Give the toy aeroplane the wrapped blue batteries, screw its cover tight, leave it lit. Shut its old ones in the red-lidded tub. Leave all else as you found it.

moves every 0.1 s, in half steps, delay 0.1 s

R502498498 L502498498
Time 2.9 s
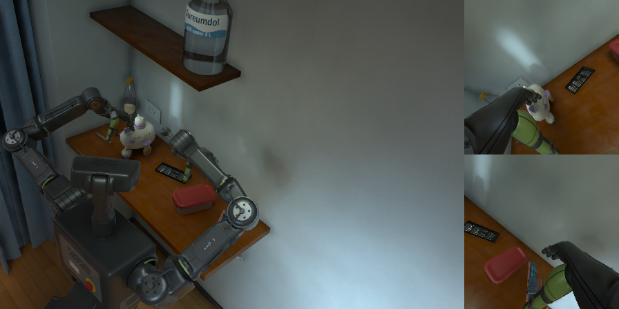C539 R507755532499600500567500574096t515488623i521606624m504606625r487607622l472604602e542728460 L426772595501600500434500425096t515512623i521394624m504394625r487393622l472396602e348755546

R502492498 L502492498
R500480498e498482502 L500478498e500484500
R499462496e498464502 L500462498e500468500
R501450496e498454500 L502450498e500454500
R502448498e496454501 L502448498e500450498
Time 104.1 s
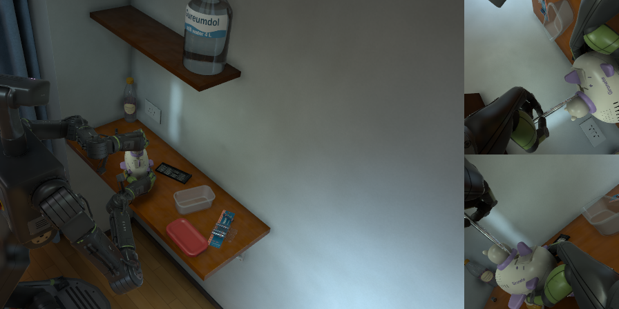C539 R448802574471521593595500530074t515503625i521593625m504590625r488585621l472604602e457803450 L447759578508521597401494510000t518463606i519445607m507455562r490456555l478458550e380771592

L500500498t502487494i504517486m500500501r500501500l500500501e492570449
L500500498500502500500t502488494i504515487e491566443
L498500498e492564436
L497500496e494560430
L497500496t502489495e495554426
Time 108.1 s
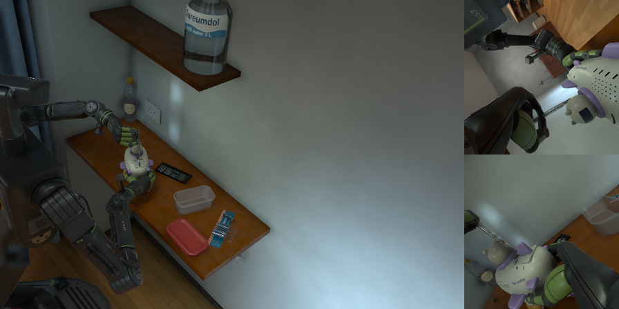C539 R448802574471521593595500530074t515503625i521593625m504590625r488585621l472604602e457803450 L449761575599514503498495600000t518463606i519446607m507455562r490456555l478458550e330770608

L499498496
L499498494
hold
hold
hold
L499500496501498506500
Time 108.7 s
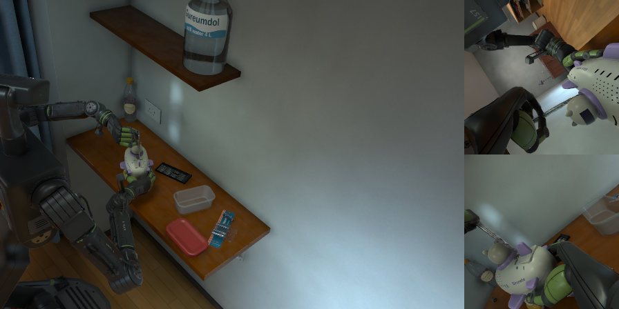C539 R448802574471521593595500530074t515503625i521593625m504590625r488585621l472604602e457803450 L449761575599514503498495600000t518463606i519446607m507454562r490457556l477458551e330770608

L497502494502496512500
L497504496501498510500
L498504498
hold
hold
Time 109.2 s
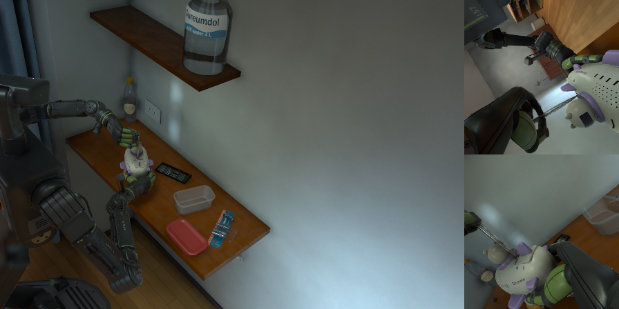C539 R448802574471521593595500530074t515503625i521593625m504590625r488585621l472604602e457803450 L448762574598520504497494600000t518463606i519446607m507454562r490457556l477458551e330767609

L500498498
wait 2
L500500498
L500502498
L499508496
L500514498500498500500
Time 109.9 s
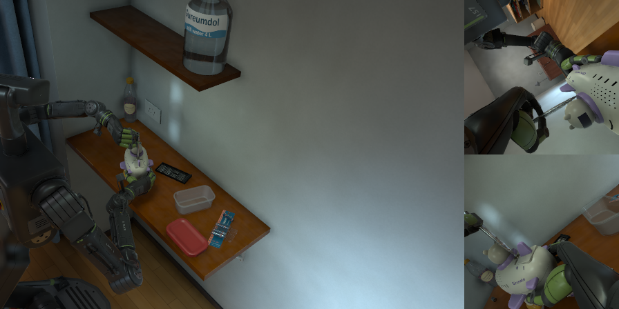C539 R448802574471521593595500530074t515503625i521593625m504590625r488585621l472604602e457803450 L449763574598520504497494600000t518463606i519446607m507454562r490457556l477458551e330768609

L500512498500488500500
L502510500500476502500t502485493i504518485l501500500e485472510
L502508500500470502500t504482490i505520482
L500506498500470502500t505479487i506522479
L499506496500472502500t505476485i506524476e503520493
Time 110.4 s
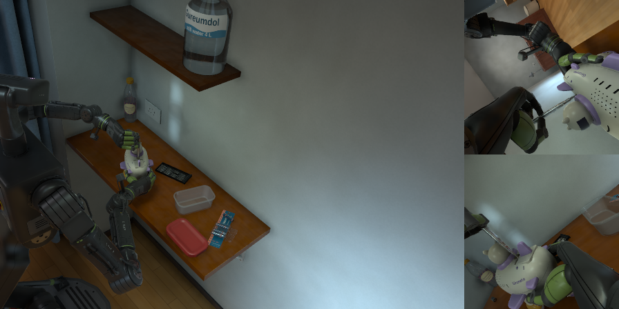C539 R448802574471521593595500530074t515503625i521593625m503590625r488585621l472604602e457803450 L449764575596520521480494598000t516463605i519446607m507454562r490457556l478458551e328763610

L502506498500472502500t506474483i507526473
L502508498500468502500t506473482i508526472
L502508498502456502500e540590458
L502506500502446500500e560600444
L503506504500442500500
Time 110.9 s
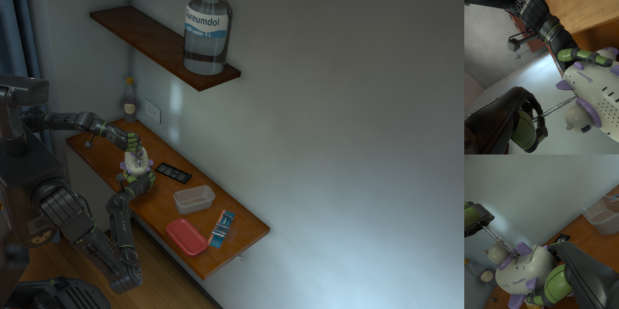C539 R448802574471521593595500530074t515503625i521593625m503590625r488585621l472604602e457803450 L449763575584520550450493586000t516461605i519445607m507454562r490457556l478458551e334776605

L502506502500432500500
L502506502500418502500
L500504500500408502500
L496504501500404502500
L493494497502424500500e605502417
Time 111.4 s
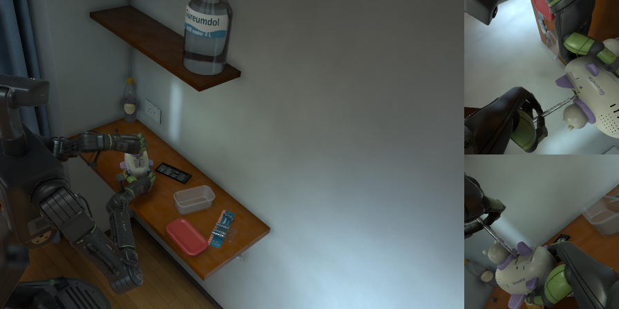C539 R448802574471521593595500530074t515503625i521593625m503590625r488585621l472604602e457803450 L449763578532520593406494534000t516461605i519445607m507454562r490457556l478458551e363794585

L493480495502456500500
L494476501500504500500
L496486501500554500500t505477485i507527473
L496498501500578498500t505480489i507524477r500500499e394516562
L494498499500582498500t504484492i506522481
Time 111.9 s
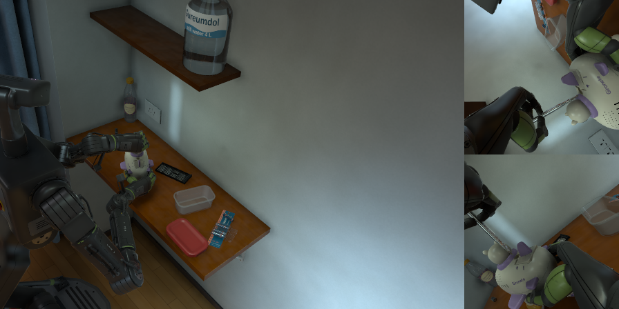C539 R448802574471521593595500530074t515503625i521593625m503590625r488585621l472604602e457803450 L448760578531520593406493533000t517461605i519445607m507454562r490457556l478458551e372794578

L495498497498578498500t504482490i506523479
L495498497498576498500t505478487i507525476
L493498497498570498500t506474482i508527471
L494496499498560498500
L496496499498552498500
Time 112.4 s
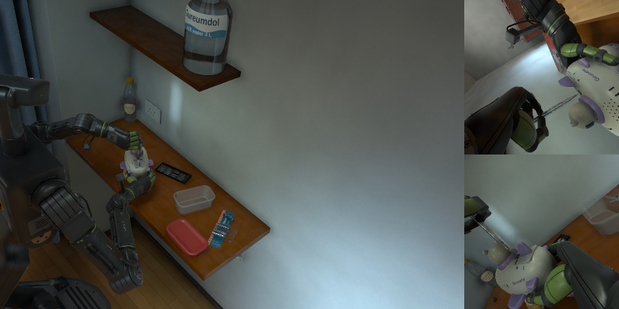C539 R448802574471521593595500530074t515503625i521593625m503590625r488585621l472604602e457803450 L449761576582520553447493585000t518461605i519445607m507454562r490457555l478458551e342786598

L496496499498548498500r500500501
L494496501498544498500e466442529
L496496503500542498500e491484507
L496498501500542498500t504477486i507526474r500500499e513520490
L497500494498532498500t503481490i506524478m500500499
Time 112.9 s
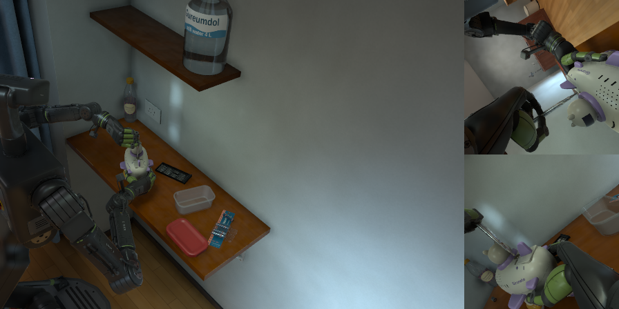C539 R448802574471521593595500530074t515503625i521593625m503590625r488585621l472604602e457803450 L449761575597520515486494599000t518461605i519445607m507454562r490457556l478458551e331772607

L497502494498516500500t503485493i506521482m500500498r500499498l500499499
L497504496t502489496i504518485
Lt502491497i504516487m499500500
Lm500500501r500500501
hold
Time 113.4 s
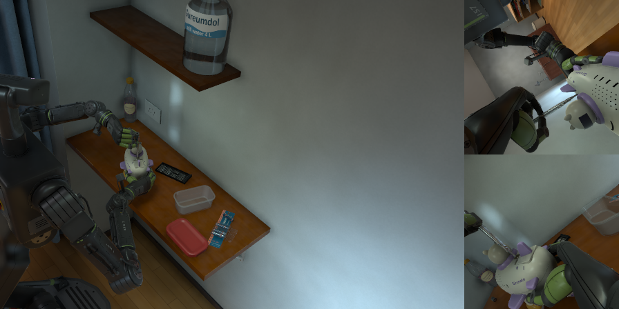C539 R448802574471521593595500530074t515503625i521593625m503590625r488585621l472604602e457803450 L448762574598520505496495600000t518463606i519445607m506454561r490456554l478457550e333775605

hold
L500494498504502497500t502488495m500500501l501501501
L500494498507502495500
hold
L499500496
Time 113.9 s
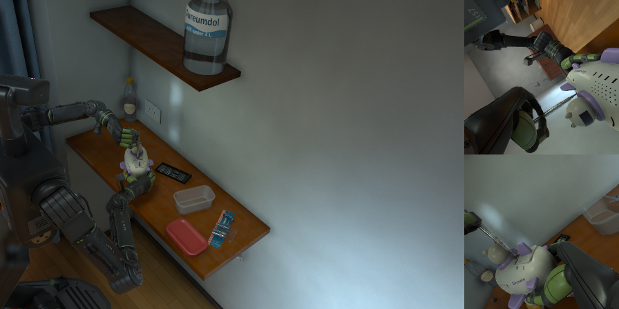C539 R448802574471521593595500530074t515503625i521593625m503590625r488585621l472604602e457803450 L449762574598518505497492600000t518463607i519446607m507454562r490456556l478458550e333775605

hold
L500500498
hold
hold
L498500498502500500500
L498502498504502499500
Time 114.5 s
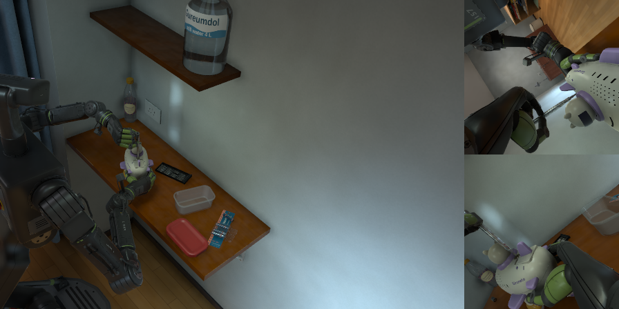C539 R448802574471521593595500530074t515503625i521593625m503590625r488585621l472604602e457803450 L449762574598518505497491600000t518463607i519446607m507454562r490456556l478458550e333776605

L498510498
L498514498500498500500
L500512498500482502500
L502510498501468504500t503485492i505518484r500501500
L504508497502462502500t503481490i505520482
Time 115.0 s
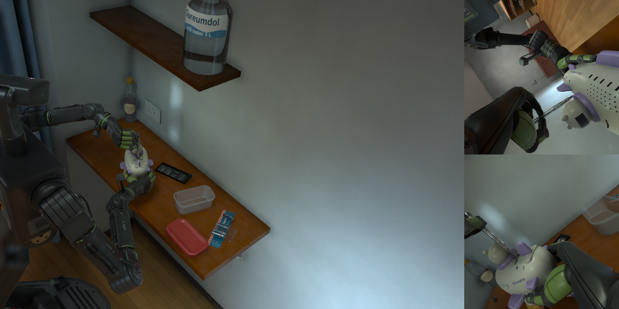C539 R448802574471521593595500530074t515503625i521593625m503590625r488585621l472604602e457803450 L449764575598518513489490599000t517463607i519446607m507454562r490456556l478458550e331776605

L504508497502460502500t504478487i506522479e500502500
L501508496500458502500t505475484i507525475
L502508498500454502500t506473481i508526472
L504506499500448500500
L504506499500444500500i508527471
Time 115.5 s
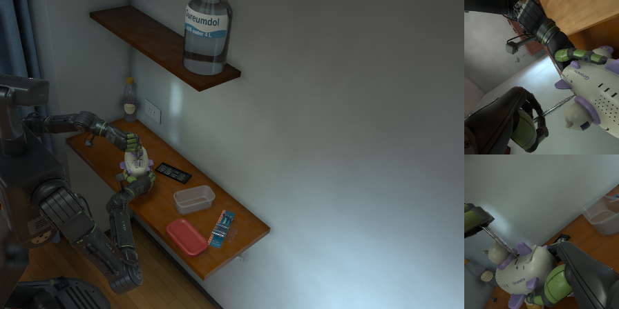C539 R448802574471521593595500530074t515503625i521593625m503590625r488585621l472604602e457803450 L449763575586517548453489588000t517461605i519445607m507454562r490457556l478458551e335780602

L502506500500436502500t506474482e591578420
L502506502500424502500
L502506500500414502500
L500504500502408502500
L498498498502416500500
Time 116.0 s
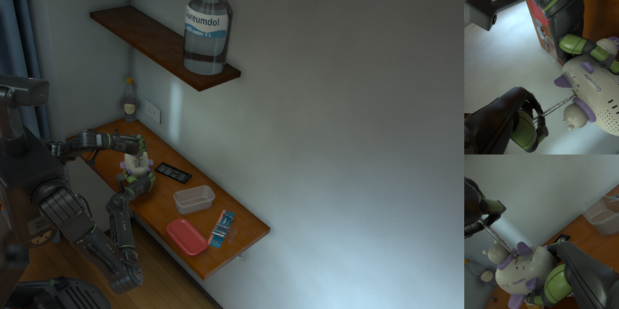C539 R448802574471521593595500530074t515503625i520593625m503590625r488585621l472604602e457803450 L449763578538518591409490540000t517461605i519445607m507454562r490457556l478458551e361797581

L495484497502446500500
L494474499500488500500e529476508
Rt502554487m502480497 L494482501500538498500t504477486i507526474e462486558
L494494503500572498500t503481489i506524478m500500499r499499498l500499499e408504577
L494500499498582498500t503483491i506522480e385508570
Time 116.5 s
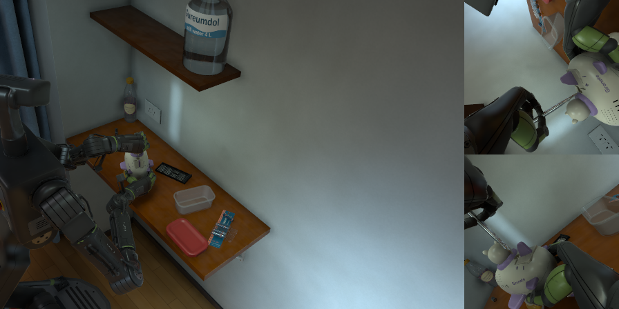C539 R448802574471521593595500530074t515503625i521593625m504590625r488585621l472604602e457803450 L449760578527518595405490529000t518461605i519445607m507454562r490457556l478458551e374794576

L493500497498580498500t503480488i506524477r500500499
L493498497500578498500t504477485i507525474m500500501l500500501
L494498499500572498500t505474482i508527471r500500501
L494496499498562498500
L494494499498554498500t504474483
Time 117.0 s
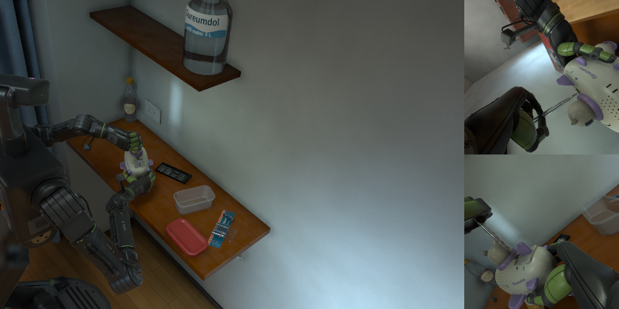C539 R448802574471521593595500530074t515503625i521592625m504590625r488585621l472604602e457803450 L449761576581518555446489583000t518461605i519445607m507454562r490457555l477458550e344788596

L496496499498550498500e446430547
L496496501498546498500e464446532
L494496503498544498500e487480510
L494496501500544498500t504477485i508527472e511518490
L495498497500536498500t504480488i507526475
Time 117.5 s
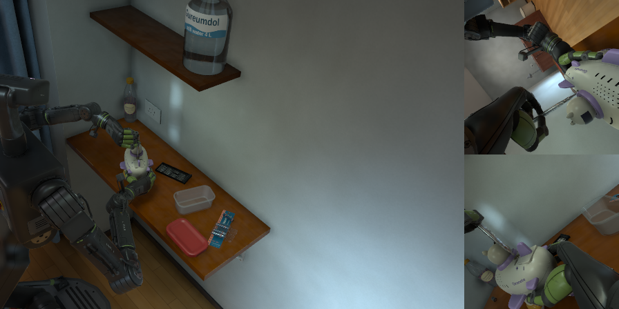C539 R448802574471521593595500530074t515503625i521592625m504590625r488585621l472604602e457803450 L449761575597518516486490598000t518460605i519444607m507454563r490456556l477458551e331774606

Rt504554487 L497504494500518498500e516526485
L499504496
L499502496500500500500t503483491i506523479m500500498r500499499l500500499
Lt502488494i505520482r500499498
Lt501492497i504517486
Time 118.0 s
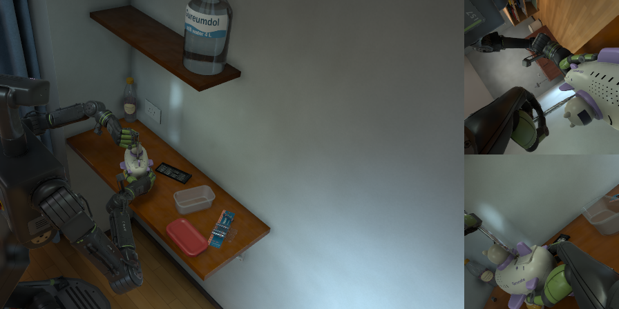C539 R448802574471521593595500530074t515503625i521592625m504590625r488585621l472604602e457803450 L448762574598517504497490599000t518461605i519445607m507454562r490456555l477458550e334779603

Lm500500501r500501500l501500500
L500500498498500500500
L500502500494498503500
L502506500494496503500t502488495i504515487l501500501
L500514500
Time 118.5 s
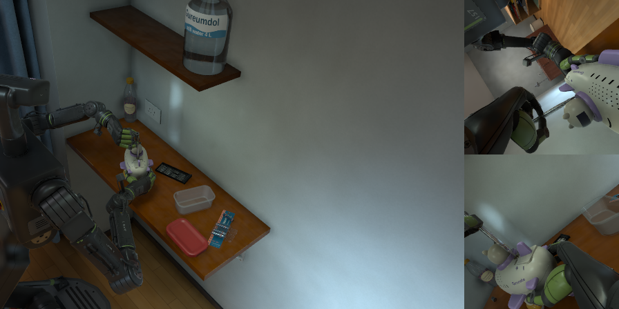C539 R448802574471521593595500530074t515503625i521592625m504590625r488585621l472604602e457803450 L449763575598519505497492600000t518463606i519446607m507454562r490457555l478458550e334780603

L500514498500488500500
L502512500502472502500t502486494i504516486e479488505
L502510498502462502500t503483491i505519483e482490505
L502508498500458502500t504480489i505521481e495504497
L501508496500456502500t505477486i506523478l500501500
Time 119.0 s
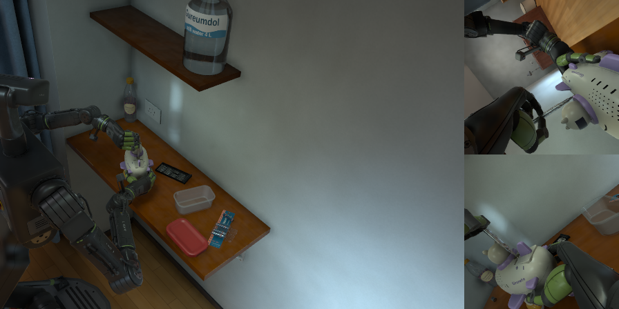C539 R448802574471521593595500530074t515503625i521593625m504590625r488585621l472604602e457803450 L449764575595518526475492597000t517463606i519446607m507454562r490457555l478458550e331778603

L501508496500450502500t505474484i507525475
L502506498500446502500t506472481i508526472
L502506500500442500500t506473482e570578427
L502506502500436500500t506474483i508527471
L500506500500428502500
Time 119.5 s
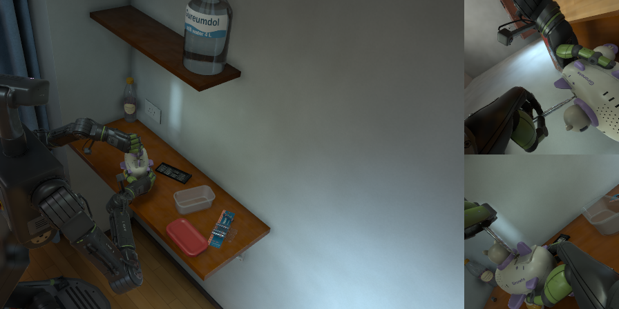C539 R448802574471521593595500530074t515503625i521593625m504590625r488585621l472604602e457803450 L449764577573518566434493575000t517461605i519444607m507454562r490457555l478458550e343792592

L500504498500422502500e611522429
L498502500502412502500e620488448
L496498501502412500500
L493484497502440500500
L493474495500478500500
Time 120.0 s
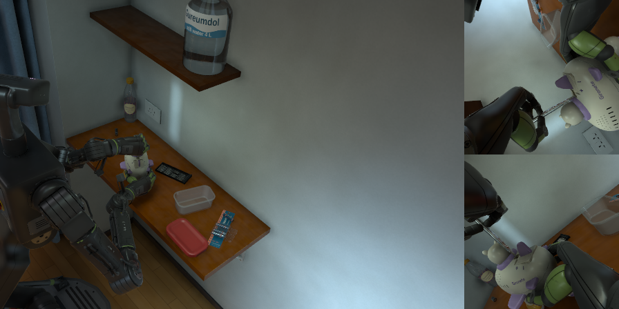C539 R448802574471521593595500530074t515503625i521592625m504590625r488585621l472604602e457803450 L448763578511519597401493513000t517460605i519444607m507454562r490457555l478458550e372797574

L496480499500530500500t505477485i508527473
L496492503500570500500t504481489i507525477m500500499r500499499l500499499
L494498503500582498500t503485492i506522480m500499498r500499498
L496498501498580498500t503487494i505520482m500500499r500499499
L496498499498576498500t503483492i506522480l501500500
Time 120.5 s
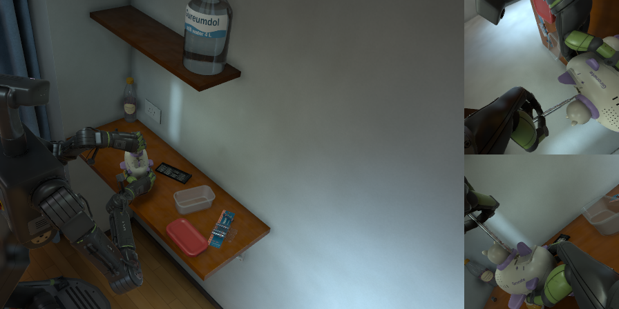C539 R448802574471521593595500530074t515503625i521593625m504590625r488585621l472604602e457803450 L449760578550518585415492552000t518461605i519445607m507454561r490456554l477458549e363796581

L495498497498574498500t504478487i507525476m500501501r500500501l501500501
L493498497498566498500t505475484i508526473m500501501
L494496501498556498500t505473482i508527471e426432558
L496496501498550498500t505474483m500500501
L496496501498546498500
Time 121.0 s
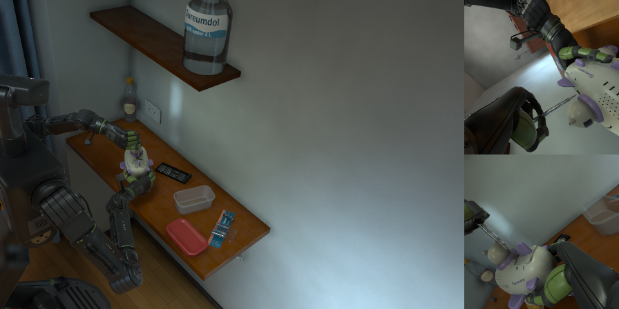C539 R448802574471521593595500530074t515503625i521593625m504590625r488585621l472604602e457803450 L449762576589519542459492591000t518461605i519445607m507455562r490456555l478457550e336783601

Rt505554487m500480497 L496496501500544498500e479462519
L496496501500542498500e505508495
L497498496498538498500t504478486i508526473m500500499
L497502494498524498500t503481489i506524477m500499498r499499498l500500499e515522490
L497504496t503486493i506521481m500499497l500499498
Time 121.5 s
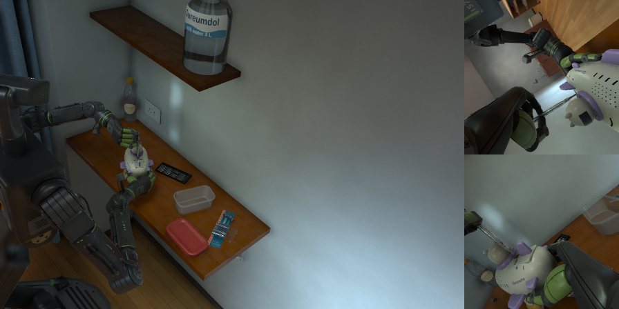C539 R448802574471521593595500530074t516503625i521593625m504590625r488585621l472604602e457803450 L449762575598519507494493600000t518461605i519445607m507455562r490456555l478457550e333777605

Lt502490496i505518484m500499498
Lt501492497i504516486m500500501r500500499l501500500
Lt501490497r500500501l501501501
hold
L499498496
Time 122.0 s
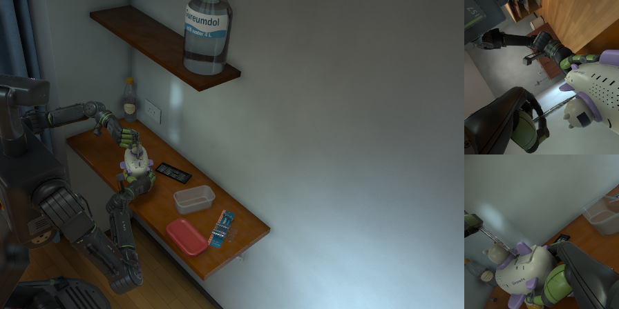C539 R448802574471521593595500530074t516503625i521593625m504590625r488585621l472604602e457803450 L449763575598518505496493600000t518464607i519446606m507454561r490456554l478457549e333778604

L501500496502502502500t502488494i504515487m500501501l500501501
L501504494504502501500
L499512496502502502500
L499516496
Lt502487494r500501501
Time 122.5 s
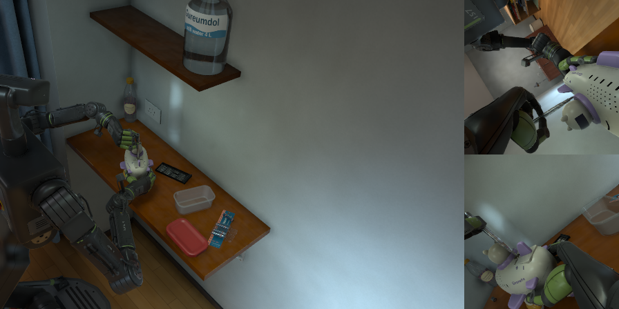C539 R448802574471521593595500530074t516503625i521593625m504590625r488585621l472604602e457803450 L449764574598519505497492600000t518464607i519446606m507455562r490456555l478458550e334779604

Lt503483492i505518485
Lt503479489i505520482
Lt504476486i506522480
Lt505473482i507524476
Lt506471479i508526472
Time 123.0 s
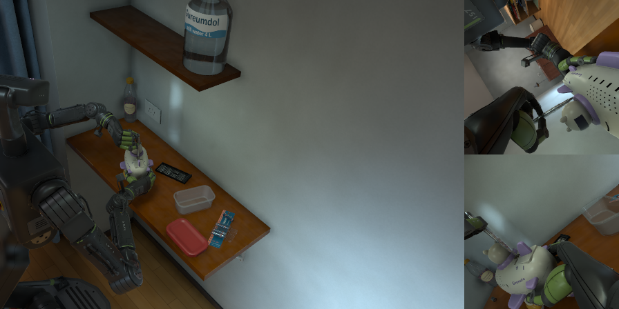C539 R448802574471521593595500530074t516503625i521593625m504590625r488585621l472604602e457803450 L449764574598519504497492600000t517463606i519445607m507455562r490457556l478459550e334779603

Lt506473482
hold
L500508500500494502500
L502508500502476502500
Rt503554487 L502508500502462502500e479482507
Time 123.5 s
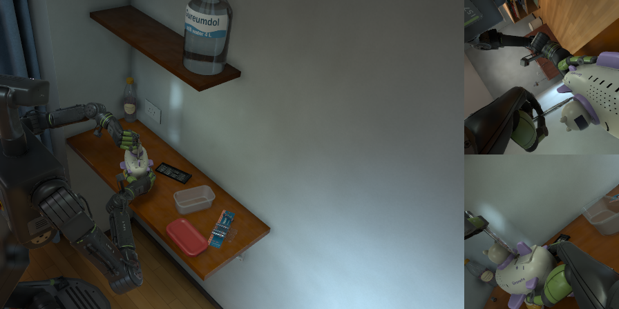C539 R448802574471521593595500530074t516503625i521593625m504590625r488585621l472604602e457803450 L449764574598520508493492599000t517460605i519444607m507455562r490457556l478459550e334779604

L502510498500458502500e490496500
L502508498500456502500e506522487
L502508498500456502500e524548472
L502508500500452502500
L504508501500442500500
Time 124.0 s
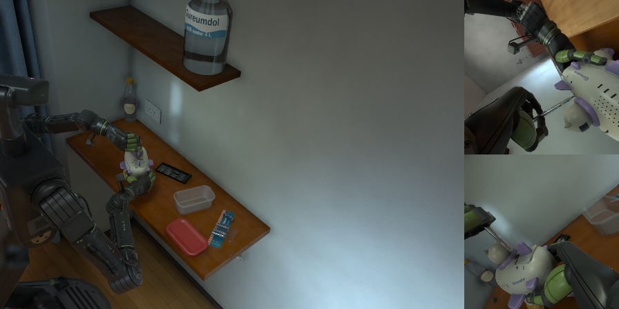C539 R448802574471521593595500530074t515503625i520593625m503590625r488585621l472604602e457803450 L450764575587520545456491590000t517460605i519444607m507455562r490457556l478459550e334781602

L502508502500434500500t505476483i508528471
L500506502500434502500
L500506500500434502500e596550415
L498506500502432502500e594526427
L496504501502432502500e589500448
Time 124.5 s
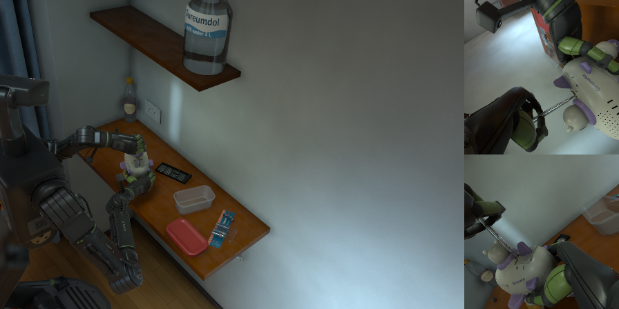C539 R448802574471521593595500530074t515503625i520593625m503590625r488585621l472604602e457803450 L449763578549520585414492551000t517460605i519444607m507455562r490457556l478459550e357797583

L496504503502434500500
L496504501500444500500
L496504499500466500500
L496504499500484502500
hold
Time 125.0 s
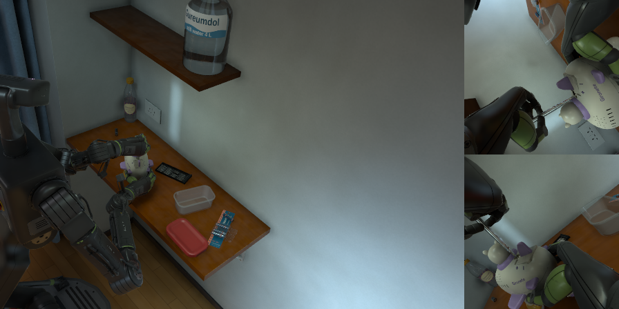C539 R448802574471520593595500530074t515503625i520593625m503590625r488585621l472604602e457803450 L448763578507520598401492509000t517460605i519444607m507455562r490457556l478459550e376796571

hold
hold
L496504501
hold
L496496501500504500500
L496490499500508500500
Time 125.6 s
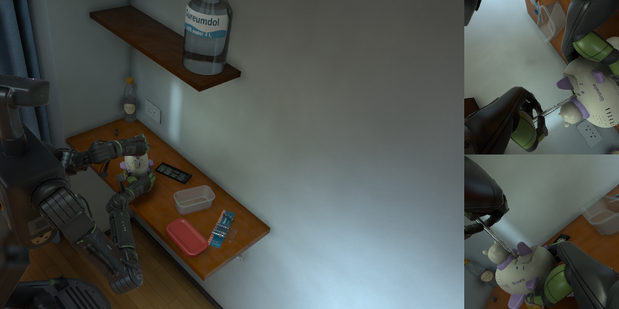C539 R448802574471521593595500530074t515503625i520592625m503590625r488585621l472604602e457803450 L448763578506520598401492508000t517460605i519444607m507455562r490457556l478459550e377796570

L496484499
L498484500t505479487i507527474r500499499l501499500
Lt504483491i506524478m500499498r500499498l500499499
Lt504487494i506522481
Lt502491497i504518485r500499498
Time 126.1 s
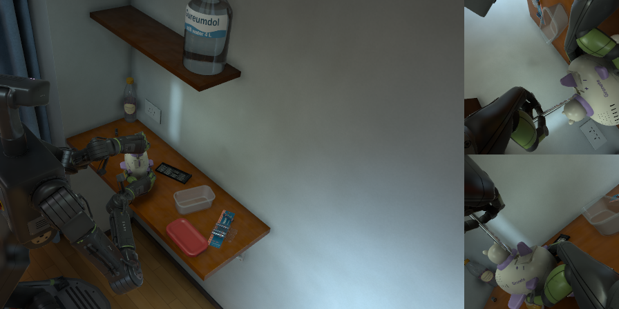C539 R448802574471521593595500530074t515503625i520592625m503590625r488585621l472604602e457803450 L448761578509520598401491511000t518461605i519444607m507454561r490456555l478458550e377795571

Lt502492497i504517486m500500501r500499500
hold
Lt502488495i504515487r500500501l501500501
hold
L496498501
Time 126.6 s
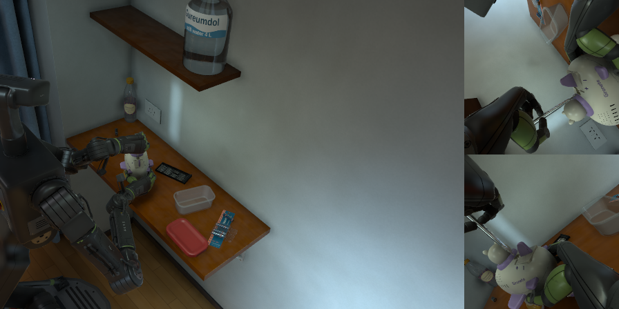C539 R448802574471521593595500530074t515503625i520593625m503590625r488585621l472604602e457803450 L448761578509520598401492511000t519464607i519446606m507454562r490456555l478458550e377795571

hold
hold
hold
L495498497503532495500
L495498493505566491500e403512567
L489500496503578493500t502485493i504516487m500501501r500501500e380498587
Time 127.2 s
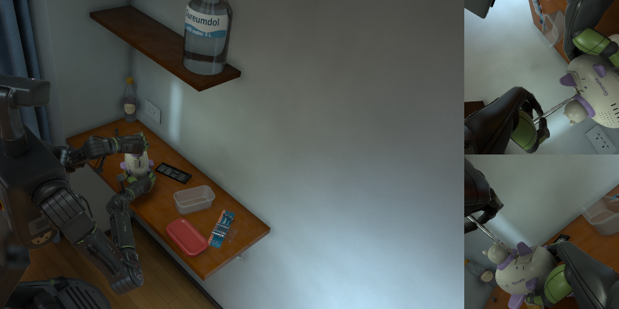C539 R448802574471520593595500530074t515503625i521592625m503590625r488585621l472604602e457803450 L448761578525518595404493526000t519464607i519446606m507454562r490456555l478458550e374796574

L490500501499578496500t503481490i505518484e374476592
L492500501498578498500t503478487i506520481e369450595
L494498499498576498500t503475485i506522479
L492494499500564498500t504473482i507524476
L492494503498550498500t504472480i507526472e424408562
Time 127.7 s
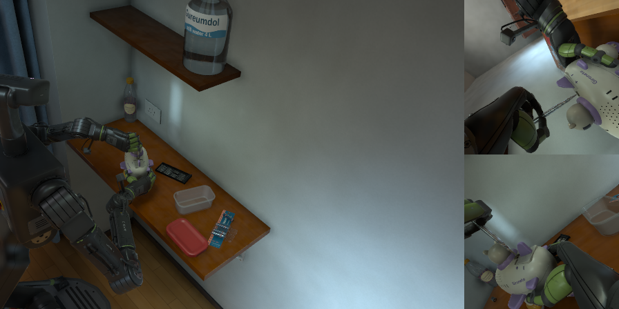C539 R448802574471521593595500530074t515503625i521593625m503590625r488585621l472604602e457803450 L448762576580516557443494582000t519462606i519446607m507455562r490457556l478458550e341787597

L496496501498544498500t504473482i508526472e445402553
L496496501500540498500
L496496503500532500500
L496496503498526500500
L498496502498524500500t503477485i507526474e497480507
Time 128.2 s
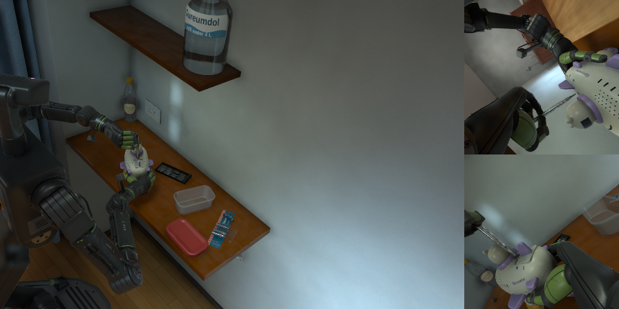C539 R448802574471521593595500530074t515503625i521593625m503590625r488585621l472604602e457803450 L448762575595517525475494597000t519460605i519444607m507455562r490457556l478458550e327764610

L498496500500524500500t503481488i507524477m500499498r500499499l500500499
L497498496500526498500t502485492i506522481r500499498l500499499
L497498494500526498500t501489495i504519484
L497500496500516498500t501491497i504516487
Rt502554487 L497504496500506500500t501490496m500500501r499500501l501501501
